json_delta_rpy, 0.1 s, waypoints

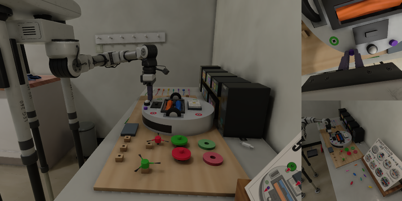R 589 132 106, 0 0 -100, -3 -100 0, 16. Base. Camera 720 -696 339, -15 95 -29, 99 15 -2

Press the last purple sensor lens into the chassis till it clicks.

{"arm": {"position": {"x": -0.1, "y": 0.4, "z": -18.9}, "rotation": {"roll": -0.3, "pitch": 0.1, "yaw": 0.3}, "grip": 0.00}}
